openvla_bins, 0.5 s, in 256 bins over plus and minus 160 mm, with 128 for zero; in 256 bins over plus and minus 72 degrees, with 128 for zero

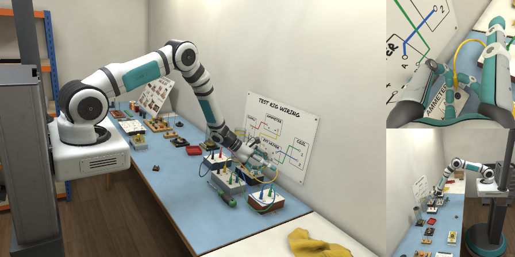R 317 172 1186, 80 61 2, -60 78 18, 5, tips 0 -2 132, 100 -32 140, 13 16 130, -6 5 131, -89 -29 145. Base. Camera 665, 7 -93 -36

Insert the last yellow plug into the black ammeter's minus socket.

126 132 131 129 128 128 2 128 128 128 128 128 128 128 128 128 128 128 128 128 128 128 128 128 128
